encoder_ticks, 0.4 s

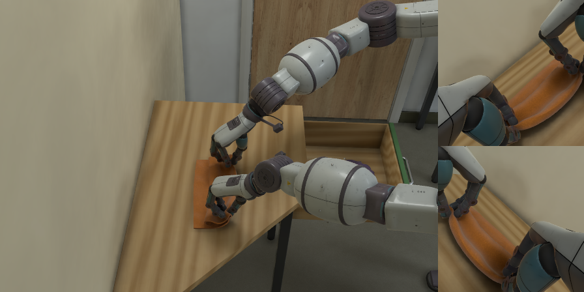R joints 100 19 -86 61 54 -47 36, 971 3 823, 4 2 -100, 95 30 5, 1, tips 21 39 154, 30 59 154, 6 62 153. L joints 107 34 -100 68 65 -37 36, 968 193 824, 6 -2 -100, -97 22 -6, 1, tips 23 -46 154, 29 -68 154, 5 -66 153. Torso joints 447. Base. Camera 946 1125 2010, 3 -71 -71, -100 -5 0
3181,2259,1070,2747,2663,1518,2462,1,21,39,154,30,59,154,6,62,153,3260,2438,915,2818,2784,1632,2455,1,23,-46,154,29,-68,154,5,-66,153,447,0,0,2048

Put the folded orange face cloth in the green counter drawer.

3197,2261,1077,2751,2693,1502,2432,0,24,72,142,29,42,146,7,56,150,3276,2441,921,2822,2818,1619,2416,0,25,-75,142,29,-49,146,6,-60,151,447,0,0,2048
